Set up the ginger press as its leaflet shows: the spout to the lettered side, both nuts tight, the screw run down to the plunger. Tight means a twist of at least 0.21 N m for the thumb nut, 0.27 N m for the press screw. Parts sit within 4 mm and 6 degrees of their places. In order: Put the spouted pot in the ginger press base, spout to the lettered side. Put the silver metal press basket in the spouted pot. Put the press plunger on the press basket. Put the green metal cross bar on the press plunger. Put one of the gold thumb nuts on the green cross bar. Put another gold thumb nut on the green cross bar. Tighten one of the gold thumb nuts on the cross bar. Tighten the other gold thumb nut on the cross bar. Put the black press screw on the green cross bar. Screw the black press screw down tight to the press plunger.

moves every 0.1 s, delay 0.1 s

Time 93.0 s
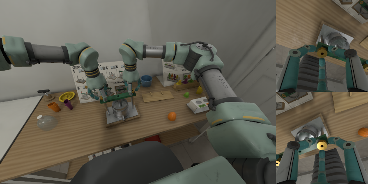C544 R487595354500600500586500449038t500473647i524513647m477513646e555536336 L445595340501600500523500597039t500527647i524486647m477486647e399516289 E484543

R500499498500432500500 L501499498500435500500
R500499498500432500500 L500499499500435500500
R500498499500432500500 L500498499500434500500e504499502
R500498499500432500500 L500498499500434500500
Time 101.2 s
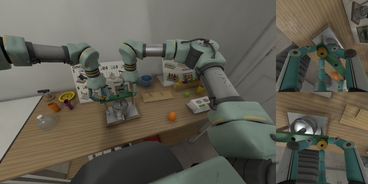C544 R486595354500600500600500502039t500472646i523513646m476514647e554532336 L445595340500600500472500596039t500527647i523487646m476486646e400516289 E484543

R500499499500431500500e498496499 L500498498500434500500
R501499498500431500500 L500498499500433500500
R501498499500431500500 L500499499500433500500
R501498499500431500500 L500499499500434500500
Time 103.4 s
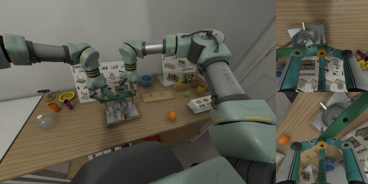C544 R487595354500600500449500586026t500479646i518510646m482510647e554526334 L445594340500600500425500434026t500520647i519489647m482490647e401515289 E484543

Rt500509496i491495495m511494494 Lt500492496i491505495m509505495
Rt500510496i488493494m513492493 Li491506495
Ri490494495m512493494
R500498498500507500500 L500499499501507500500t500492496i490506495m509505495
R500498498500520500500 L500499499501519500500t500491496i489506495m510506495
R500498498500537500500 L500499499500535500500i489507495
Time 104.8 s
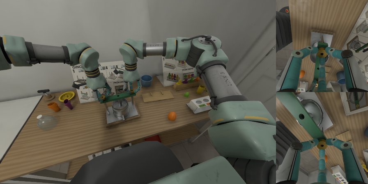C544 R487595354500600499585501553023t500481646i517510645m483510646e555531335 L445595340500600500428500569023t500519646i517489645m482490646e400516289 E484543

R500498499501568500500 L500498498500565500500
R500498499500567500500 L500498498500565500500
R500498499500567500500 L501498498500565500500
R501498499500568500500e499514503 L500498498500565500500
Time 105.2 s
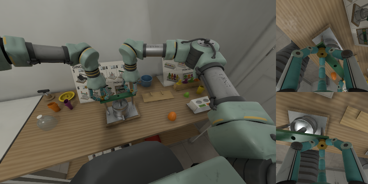C544 R487595354500600500597500477023t500481646i517510645m483510646e555533336 L445595340500600500496500600023t500519646i517490645m482491646e399516289 E484543

R501498498500568500500 L500498498500564500500
R501498498500568500500 L500498498500564500500
R501498498500567500500 L500499498500565500500
R501498498500567499500 L500498498500565500500
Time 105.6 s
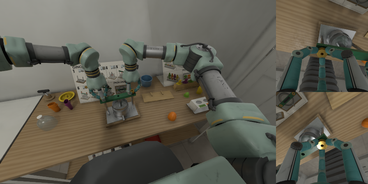C544 R487595354500600500550500414023t500481646i517510645m483510646e555538336 L445595340500600500567500575023t500519646i517490645m482491646e399517289 E484543

R501498498500568499500 L500498498500565500500i486511492m516507492
R500498498500568500500 L500498498500565500500
R500498498500568500500 L500498498500565500500
R501498498500567500500 L500498498500565500500
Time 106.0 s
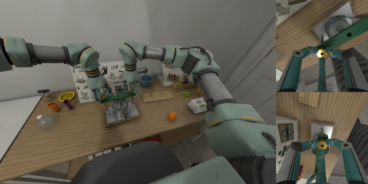C544 R487595354500600500473500404023t500481646i517510645m483510646e555542337 L445595340500600500600500507023t500519646i517490646m483490645e399517289 E484543

R500498498500567500500e495516502 L500498498500565500500
R500498498500567500500 L500499498500565500500
R500498498500568500500 L500499498500565500500
R500498498500568500500 L500498498500565500500
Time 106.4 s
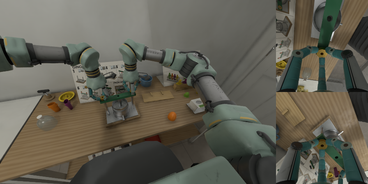C544 R487595354500600500412500453023t500481645i517510645m483510646e554547338 L445595340500600500576500435023t500519646i518490646m483490645e399517289 E484543

R500498498500568500500 L500498498500565500500
R500498497500562500500 L499498498500560500500
R500498498500554500500 L500498498500552500500e504499502
R500498498500539500500 L500498499500537500500t500489495i488508493m512507494
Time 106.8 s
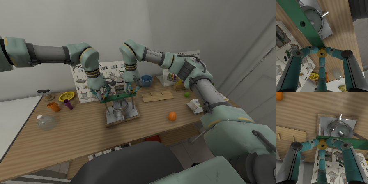C544 R487595354500600500403500525023t500481645i517510645m483510646e553551338 L445595340500600500515500401023t500519646i518490646m483490645e399517289 E484543

R500498498500522500500 L500498499500521500500t500491496i490507495m509505496
Rt500510496i487494494m514493494
Rt500508497i489495495m512494495
Rt500510496i487494494m514493494
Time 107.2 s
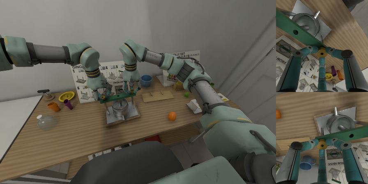C544 R487595354500600500410500544024t500481646i517510646m483510646e553553338 L445595340500600499496499400024t500519646i518490646m482490646e400517289 E484543

Rt500508497i489495495m512494495
hold
R499498498500499500500t500506497i491496496m510495495 L499499498500499500500t500493497i493505496m508504496
R499498498500493500500t500502499i497499499m503498499 L499499498500494500500t500498499i497502499m503501499
R499498498500484500500t500499500i501500500m499500500 L499499498500485500500t500501500i501500500m499500500
R500498498500466500500t500498500i502501500m498501500e499496500 L500498498500467500500t500502500i502499500m498499500e501503502
R500499498500448500500t500497500i503501500m498502500 L500499498500450500500t500503500i502498500m497499500
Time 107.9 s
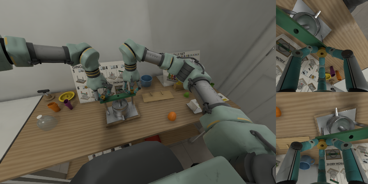C544 R486595354500600500407500537025t500480646i517511646m481510647e553552338 L445595340500600499503499400025t500520646i519490646m482489646e400517289 E484543

R500499499500436500500t500496500i504502500m498503500 L500499498500439500500t500504500i503497500m496498500
R500499499500432500500t500495500i505502500m496503499 L500499499500435500500t500505500m496498500
R500498499500432500500m497502500 L500499499500434500500t500504500i503498500
R501499499500432500500i502501501 L500499499500433500500
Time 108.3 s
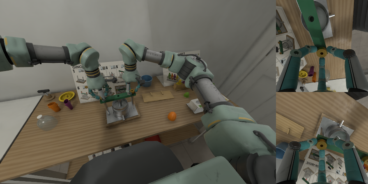C544 R487595354500600500408500461035t500475646i522513646m478513646e554547338 L445595340500600499570499428035t500525646i522487646m478487646e399517289 E484543

R501498499500431500500t500499500 L500499498500433501500
R500499498500431500500 L500498498500433501500t500501500e503499501
R500498498500431500500 L501498498500433500500
R500499498500431500500 L501498499501433500500
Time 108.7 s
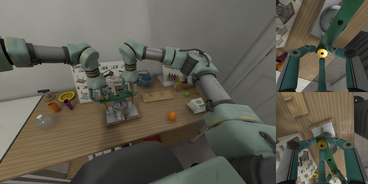C544 R487595354500600500465500406038t500473646i523514647m477514647e555541337 L445595340500600499600500500038t500527646i524487646m477487646e400517289 E484543

R500498499500431500500 L500499499501434500500
R500498499500431500500 L500499499500434500500
R500499499500431500500 L500499498500434500500
R500499498500431501500 L500499498500433500500
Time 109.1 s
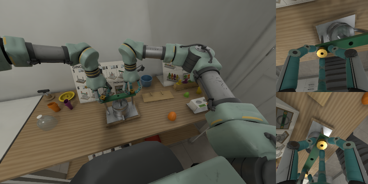C544 R487595354500600500545500411038t500473646i523514647m477514647e555536336 L445595340501600500571500571038t500528646i524487646m477487646e399517289 E484543

R500499498500431501500e499494499 L500499498500433500500
R501498499500431500500 L500499499500433500500
R501498499500431500500 L500499499500433500500e504499502
R500498499500431500500 L500499499500433500500
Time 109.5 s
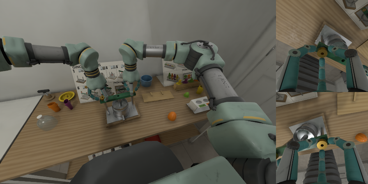C544 R487595354500600500596500472038t500473646i523514647m477514647e555533336 L445595340501600500499500600038t500528646i524487646m477487646e399517289 E484543

R500499498500431500500 L500498499500434500500
R500499498500431500500 L501498498500434500500
R500499499500431500500 L501498498500434500500
R500498499500431500500 L501499498500433500500
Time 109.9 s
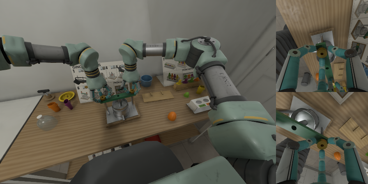C544 R487595354500600500591500542038t500473646i523514647m477514647e554531335 L445595340501600500435500576038t500528646i524487646m477487646e399516289 E484543

R500499499500431500500 L500499499500433500500
R501499498500431500500 L500499499500433500500
R500498499500431500500 L500499499500433500500
R501499499500433500500 L500499499500435500500
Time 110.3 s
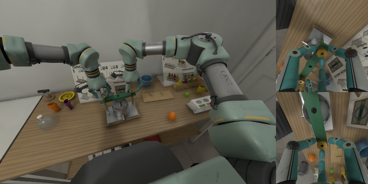C544 R487595354500600500521500598038t500473646i523514647m477514647e554527334 L445595340500600501400500497038t500528646i524487646m477487646e400516289 E484543

R500498499500440500500 L500499499500442500500
R500499499500451500500 L500499499500453500500
R500498498500469500500 L500498498500470500500e504499502
R500499499500485500500
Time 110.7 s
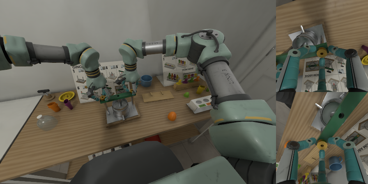C544 R487595354500600500460500591038t500473646i523514647m477514647e554525334 L445595340500600500419500441038t500528646i524487646m477487646e400516289 E484543

hold
hold
hold
Rt500503501i496498500m504498500 Lt500496500i497501500m503501500
Rt500504501i495497500
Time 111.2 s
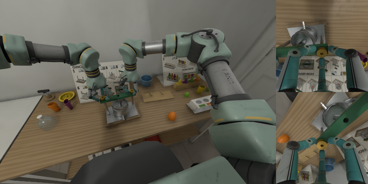C544 R487595354500600500448500585037t500473646i523513647m477513647e553525334 L445595340500600500427500431038t500527646i523487646m477487646e400515289 E484543

Rt500504500m505497500 Lt500496500i497502500
Rt500506500i495497500m505497500 Lt500496500i497502500m503502500
Rt500503499i498498499m502499499 Lt500496500i497502500
Rt500506497i492495496m507496496 Lt500496500i497502500m503502500
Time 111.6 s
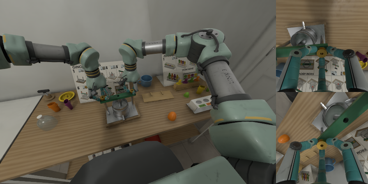C544 R487595354500600500448500585027t500479647i518511647m481511647e553525334 L445595340500600500427500431029t500522646i520489646m480489646e400515289 E484543

Rt500510495i486492492m513492492 L500499499t500497500i497502500m503502500
Rt500513494i483490491m517490491 Li498501499m502501499
Lt500495498i493504497m506504497
Rm515491492 Lt500491496i488507494m510506495
R501498498500502500500 L500499499500502500500t500490495i487507493m511507494
R501498498500513500500 L500499499500513500500i488507494
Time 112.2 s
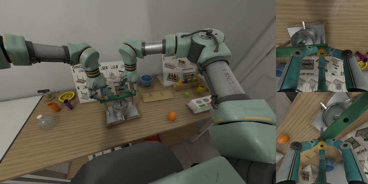C544 R487595354500600500448500585023t500480646i517510646m483510645e553525334 L445595340500600500427500431024t500519646i518490646m483490646e400515289 E484543

R500498498500528500500 L500499499500527500500
R500498498500545500500 L500499499500543500500t500490495i487508493m512507494
R500498498500557500500e500510503 L500499498500555500500t500488494i485509492m514507493
R500498498500564500500 L500498498500562500500m515508493
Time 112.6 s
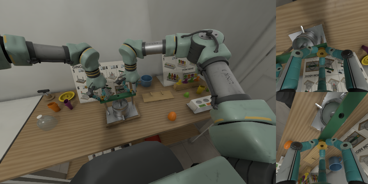C544 R487595354500600500473500596023t500481645i517510646m483511645e554526334 L445595340500600500412500452024t500519646i518490646m483490645e400515289 E484543

R500498498500567500500 L500498499500564500500
R500498498500568500500 L500498499500565500500
R500498498500568500500i484491491m514489492 L500498498501565500500
R500498498500568500500 L500499498501566500500
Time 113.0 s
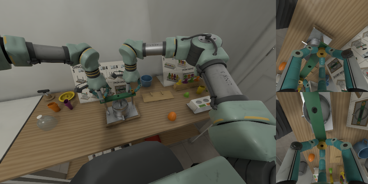C544 R487595354500600500556500583023t500481645i517510646m483511645e554530335 L445595340500600500406500534023t500519646i518490645m483490645e400516289 E484543

R500498498500568500500 L500499498500565500500
R500498498500568500500 L500499498500565500500
R500498498500567500500 L500498498500565500500
R500498498500567499500 L500498498500566500500
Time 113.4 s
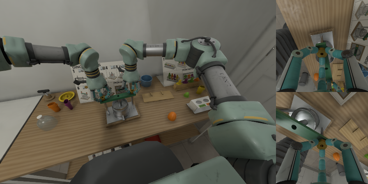C544 R487595354499600500596501526023t500481646i517510646m483510645e555532335 L445595340500600500448500585023t500519646i517490645m483490646e399516289 E484543

R500498498500567499500 L500499498500566500500
R500498498500568499500e497513503 L500499498500565500500
R500498498501568500500 L500499498500565500500i486510493m516507492
R500498498501568500500 L500499498500565500500
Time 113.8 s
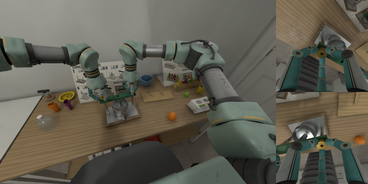C544 R487595354500600500581500441023t500480646i517510646m483510645e555536336 L445595340501600500532500595023t500519646i517490645m482491646e399517289 E484543

R500498498501568500500 L500499498500566500500
R500498499500568500500 L500499498500566500500
R500498499500568500500 L500498498500565500500
R500498499500568500500 L500498498500565500500
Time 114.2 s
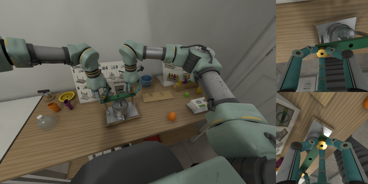C544 R487595354500600500523500403023t500480646i516510646m483510645e555539337 L445595340500600499585500553023t500519646i518490646m483491645e399517289 E484543

R500498499500568500500 L500499498500565500500
R500498499500567500500e496517502 L500499498500565500500
R500498499500567500500 L500499498500565500500
R500498498500567500500 L500499498500565500500
